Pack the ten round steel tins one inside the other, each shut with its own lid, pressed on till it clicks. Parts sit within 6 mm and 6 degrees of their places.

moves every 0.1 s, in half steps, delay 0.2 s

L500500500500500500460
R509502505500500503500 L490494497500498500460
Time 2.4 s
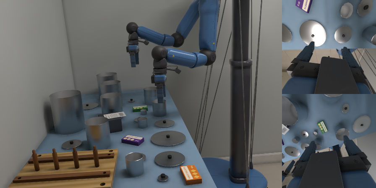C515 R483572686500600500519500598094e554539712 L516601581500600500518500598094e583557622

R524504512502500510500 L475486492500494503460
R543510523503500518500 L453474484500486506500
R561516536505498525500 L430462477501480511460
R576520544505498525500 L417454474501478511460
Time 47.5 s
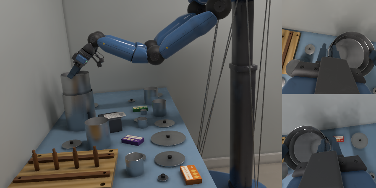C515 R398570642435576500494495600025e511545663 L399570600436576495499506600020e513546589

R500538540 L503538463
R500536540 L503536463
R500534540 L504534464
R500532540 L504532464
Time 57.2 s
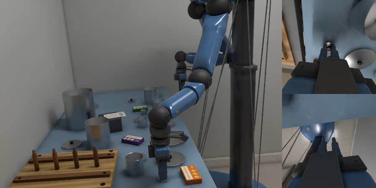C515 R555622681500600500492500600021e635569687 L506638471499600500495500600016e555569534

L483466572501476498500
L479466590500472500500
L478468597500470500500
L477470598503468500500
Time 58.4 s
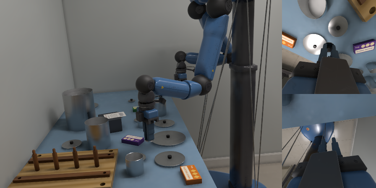C515 R555622681500600500492500600021e635569687 L496621513500600500450500587016e560579557

hold
B498497494
B495491483
B490484470
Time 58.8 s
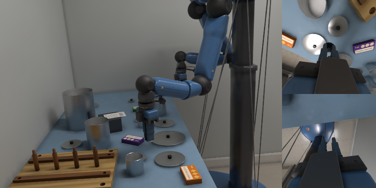C515 R556622681500600500493500600021e636569687 L496622514500600501451499587016e560579558

B486478459
B483473449
B480469440
B477466434
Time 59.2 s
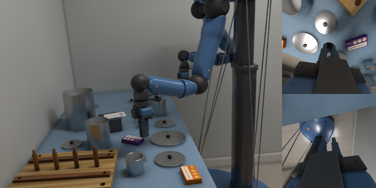C515 R568622696500600500505500600021e648569692 L488622537500600501462499592016e557579573

B475464429
B474463426
B474463425
B475463426
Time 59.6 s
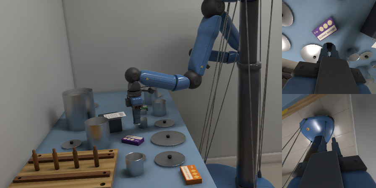C515 R590622716500600500523500597021e671569697 L482622574500600500480500598016e557579600

B476464429
B478467434
B480470441
B484475450
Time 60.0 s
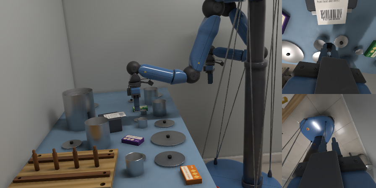C515 R625622735500600500546500589021e695569697 L485621624500600500505500600016e563579627

B487480461
B491486472
B495492484
hold
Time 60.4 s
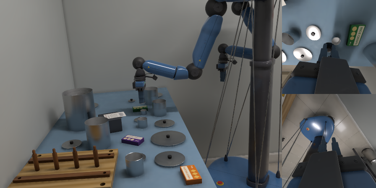C515 R643622740499600500556501583021e709569694 L491621647500600500516500599016e569579642

hold
hold
hold
hold
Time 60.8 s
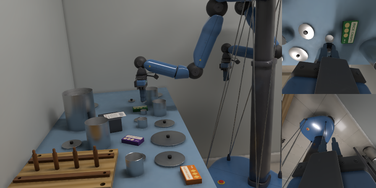C515 R644622740500600500558500582021e710569694 L491622650500600500518500598016e569579642

hold
hold
hold
hold
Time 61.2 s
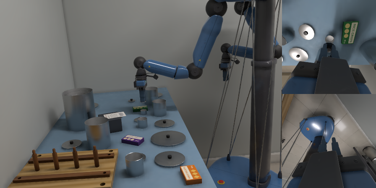C515 R645622741500600500558500582021e710569694 L492621650500600500518500598016e569579643

L497508500
L499514502
L500516503
L499516502
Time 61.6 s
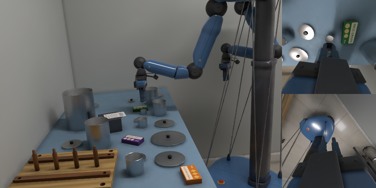C515 R645622741500600500558500582021e710569694 L491623650500600500518500598016e569579643

L499516502
L497516500
L499518502
L499516502499500502500
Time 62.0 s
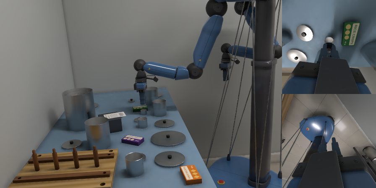C515 R645622741500600500558500582021e710569694 L491627650500600500518500598016e569579643

L500516500
L500516500
L500516500
L500516500
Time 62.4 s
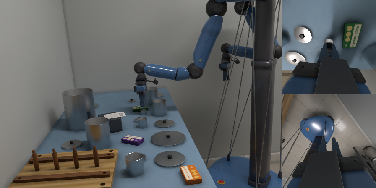C515 R645622741500600500558500582021e710569694 L491631651500600500518500598016e570580643

L500516500
L500514500
L500512500
L500512500
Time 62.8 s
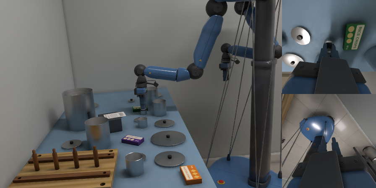C515 R645622741500600500558500582021e710569694 L491634651500600500518500598016e570580643

L500516500
L500522500
L501532498
L500540500
